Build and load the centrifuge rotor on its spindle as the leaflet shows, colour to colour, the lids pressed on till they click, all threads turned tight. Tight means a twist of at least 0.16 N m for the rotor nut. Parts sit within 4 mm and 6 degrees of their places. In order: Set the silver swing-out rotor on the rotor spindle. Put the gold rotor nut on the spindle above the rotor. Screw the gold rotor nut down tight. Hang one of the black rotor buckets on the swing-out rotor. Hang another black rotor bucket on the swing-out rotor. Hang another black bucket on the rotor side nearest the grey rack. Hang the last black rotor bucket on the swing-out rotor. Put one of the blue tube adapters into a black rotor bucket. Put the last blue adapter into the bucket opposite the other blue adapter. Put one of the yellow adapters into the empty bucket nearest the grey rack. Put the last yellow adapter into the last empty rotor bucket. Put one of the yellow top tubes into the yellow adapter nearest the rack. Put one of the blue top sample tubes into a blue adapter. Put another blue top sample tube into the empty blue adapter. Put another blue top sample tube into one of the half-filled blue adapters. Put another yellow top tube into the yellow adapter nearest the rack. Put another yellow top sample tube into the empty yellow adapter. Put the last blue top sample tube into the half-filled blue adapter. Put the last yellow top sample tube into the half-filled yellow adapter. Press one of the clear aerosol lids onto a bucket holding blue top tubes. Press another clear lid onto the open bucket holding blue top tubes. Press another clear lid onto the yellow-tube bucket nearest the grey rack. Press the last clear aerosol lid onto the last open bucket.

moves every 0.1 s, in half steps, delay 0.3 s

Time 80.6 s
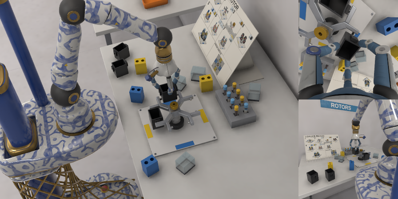C547 R476830569499600500475500597056t500468645i535517646m466517646e406727566

R500510500
R500510500
R500510500
R500510500
R500510500
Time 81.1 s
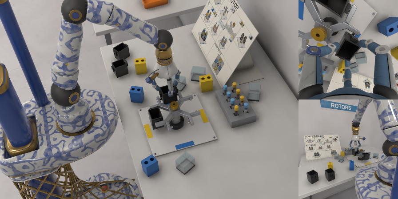C547 R476833569499600500474500597056t500468645i535517646m466517646e407727567

R500510500
R500510500
R500510500
R500510500
R500510500
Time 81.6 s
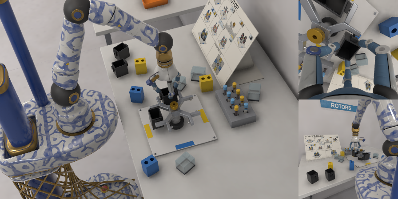C547 R476836569499600500475500597056t500468645i535517646m466517646e409728568

R500510500
R500510500
R499510499
R499510499
R500506500i484497496
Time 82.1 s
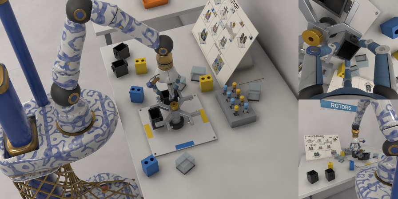C547 R476839569499600500475500597056t500468645i535517646m466517646e410729569

R500502500
hold
hold
R500502500t500501500i491498498m509498498
Rt500501500i499500500m501500500
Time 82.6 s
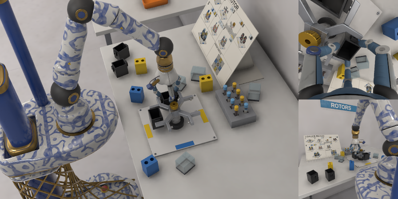C547 R476841569499600500475500597056t500468644i534517646m466517646e411729569

Rt500499500i501500500m499500500
Rt500498500i501501500m499501500
Rt500497500i501501500m498501500
Rt500497500i502501500m498502500
Rt500497500i503502500m497502500
Rm498501500
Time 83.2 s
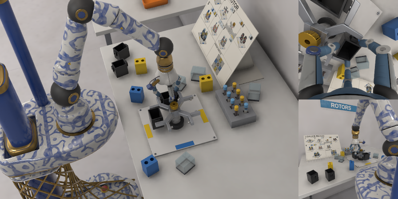C547 R476842569499600500475500597060t500467645i536518646m464518646e411729569

Rt500496501i500501500m500501500
Rt500496501i498501500m501501500
Rt500496501
Rt500497501i499501500m501501500
hold
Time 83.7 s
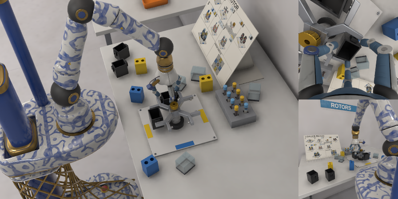C547 R476842569499600500475500597066t500463645i539520646m462519646e411729570

R500490500t500494500i504503500m496503500
R500468500t500494500m496503500
R500452500i504503500
R497450500
R491458511
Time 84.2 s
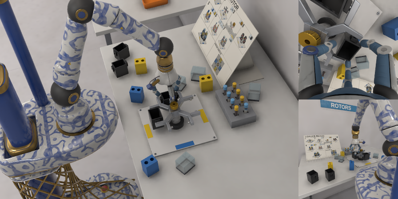C547 R476840569499600500475500597073t500456646i539522646m461522646e410729568

R475474529501498501500t500499500
R456492550500496500500
R439504572500494500500
R427510586500494500500
R421514591501492501500
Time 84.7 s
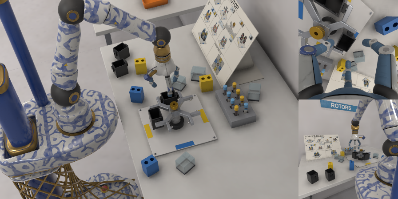C547 R474830572499600500474500597079t500453646i541524646m459523646e404726565

R421516591501492501500
R421516591501494501500
R421516594501494501500
R421516594501492501500
R420516593501492501500e484506532
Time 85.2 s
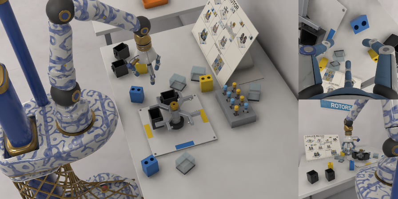C547 R453833596500600500468500595079t500452646i541524646m459523646e394723564

R421518591501492501500
R424522588501494501500
R430530583503494500500
R444534566
R466534540501496501500
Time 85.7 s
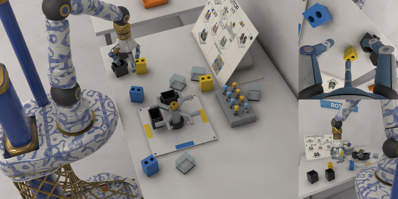C547 R431838620500600499461501592079t500452646i541524646m459523646e390725573

R485528519
R496516507
R500504500
hold
hold
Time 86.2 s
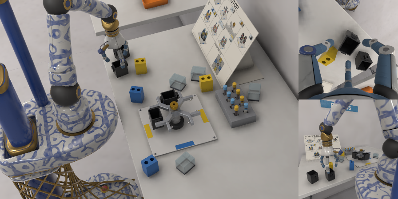C547 R421846632500600499459501591079t500452646i541524646m459523646e389728581

hold
R500510497t500502500i498499500m502499500
R500520494t500508500i493496500m507496500
R500524497t500512500i490494500m510494500
R500520500t500512500i490494500m510494500
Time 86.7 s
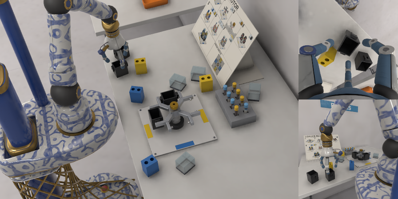C547 R421846632500600500459500591079t500452646i541524646m459523646e390728582

R500512500t500511500i490494500m506497500
Rt500500499i496499499m504499499
Rt500500499i491497498m509497498
Rt500503498i486494496m514494496
Rt500506498m514494496
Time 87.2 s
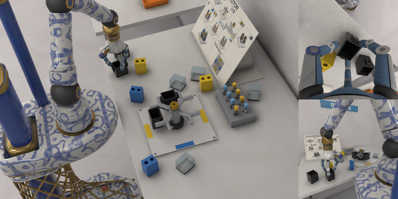C547 R421851632500600500459500591059t500467646i535518647m465518647e391729584

hold
Rm514496497
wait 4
R500476500
R500452500
R500434497i486496496
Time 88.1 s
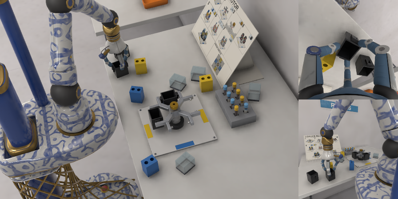C547 R421851632500600500459500591055t500469644i535516646m466516646e391730584

R506428494500504500500
R522434479500514500500
R542444460500526500500t500502500
R563456438500540500500i486497497
R578466423499548501500m514497497
